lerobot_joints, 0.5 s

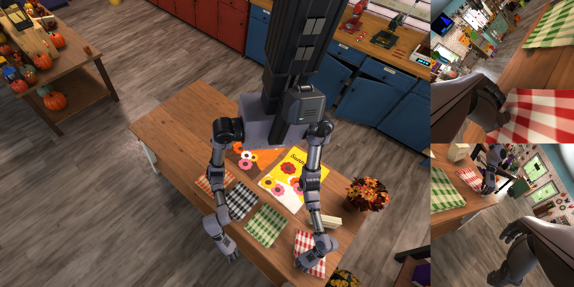R joints 1 7 116 28 -83 -53, 470 -243 203, 21 -15 -97, 57 82 0, 68, tips 15 5 124, 24 88 125, 5 88 125, -14 88 122, -37 88 109. L joints 21 2 58 41 -63 -89, 538 184 18, 18 1 -98, -31 95 -5, 12, tips 16 -35 123, 22 -61 124, 5 -62 124, -12 -60 122, -31 -61 110. Torso joints 598. Base. Camera 679 -320 1494, -56 5 -83, 8 100 0
{"right_j1.pos": 1.4, "right_j2.pos": 6.6, "right_j3.pos": 116.1, "right_j4.pos": 27.7, "right_j5.pos": -82.9, "right_j6.pos": -52.9, "right_grip.pos": 71, "right_thumb_x.pos": 14.8, "right_thumb_y.pos": 4.9, "right_thumb_z.pos": 124.5, "right_index_x.pos": 24.3, "right_index_y.pos": 88.2, "right_index_z.pos": 125.4, "right_middle_x.pos": 5.0, "right_middle_y.pos": 88.4, "right_middle_z.pos": 125.3, "right_ring_x.pos": -14.5, "right_ring_y.pos": 88.2, "right_ring_z.pos": 121.6, "right_little_x.pos": -36.7, "right_little_y.pos": 88.2, "right_little_z.pos": 109.3, "left_j1.pos": 21.4, "left_j2.pos": 1.7, "left_j3.pos": 58.3, "left_j4.pos": 41.4, "left_j5.pos": -63.2, "left_j6.pos": -89.1, "left_grip.pos": 13, "left_thumb_x.pos": 15.8, "left_thumb_y.pos": -34.8, "left_thumb_z.pos": 123.0, "left_index_x.pos": 21.7, "left_index_y.pos": -61.4, "left_index_z.pos": 124.5, "left_middle_x.pos": 5.0, "left_middle_y.pos": -62.3, "left_middle_z.pos": 124.5, "left_ring_x.pos": -11.9, "left_ring_y.pos": -59.8, "left_ring_z.pos": 121.8, "left_little_x.pos": -30.9, "left_little_y.pos": -60.6, "left_little_z.pos": 109.7, "t1.pos": 597.7, "forward.pos": 0.0, "left.pos": 0.0, "turn_left.pos": 0.0}

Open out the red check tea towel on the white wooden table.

{"right_j1.pos": 1.4, "right_j2.pos": 6.6, "right_j3.pos": 116.1, "right_j4.pos": 27.7, "right_j5.pos": -82.9, "right_j6.pos": -52.9, "right_grip.pos": 71, "right_thumb_x.pos": 14.9, "right_thumb_y.pos": 4.5, "right_thumb_z.pos": 124.5, "right_index_x.pos": 24.3, "right_index_y.pos": 88.1, "right_index_z.pos": 125.4, "right_middle_x.pos": 5.0, "right_middle_y.pos": 89.0, "right_middle_z.pos": 125.3, "right_ring_x.pos": -14.9, "right_ring_y.pos": 87.9, "right_ring_z.pos": 121.5, "right_little_x.pos": -36.5, "right_little_y.pos": 88.0, "right_little_z.pos": 109.5, "left_j1.pos": 20.8, "left_j2.pos": 2.0, "left_j3.pos": 59.7, "left_j4.pos": 40.9, "left_j5.pos": -63.8, "left_j6.pos": -88.6, "left_grip.pos": 26, "left_thumb_x.pos": 15.1, "left_thumb_y.pos": -25.0, "left_thumb_z.pos": 124.8, "left_index_x.pos": 22.7, "left_index_y.pos": -68.4, "left_index_z.pos": 125.5, "left_middle_x.pos": 5.0, "left_middle_y.pos": -68.3, "left_middle_z.pos": 125.4, "left_ring_x.pos": -12.7, "left_ring_y.pos": -66.4, "left_ring_z.pos": 121.8, "left_little_x.pos": -32.5, "left_little_y.pos": -67.8, "left_little_z.pos": 109.7, "t1.pos": 597.6, "forward.pos": -0.1, "left.pos": -0.1, "turn_left.pos": 0.0}
